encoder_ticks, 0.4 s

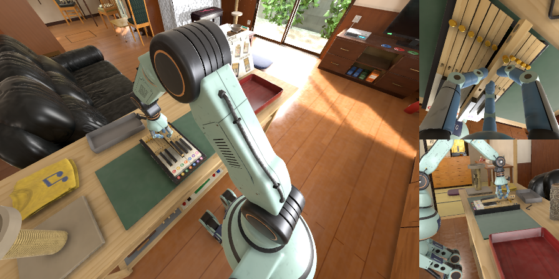R joints -4 27 96 -5 44 97, 508 24 93, 6 -5 -100, 0 -100 5, 20, tips 0 -10 146, 17 13 146, -18 12 147. Torso joints 195. Base. Camera 28 160 673, 41 -40 -82, -70 -71 0
2003,2351,3146,1989,2543,3155,20,0,-10,146,17,13,146,-18,12,147,195,0,0,2048

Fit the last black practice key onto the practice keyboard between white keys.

2001,2361,3148,1981,2532,3163,5,0,4,138,12,3,142,-13,3,143,195,0,0,2048
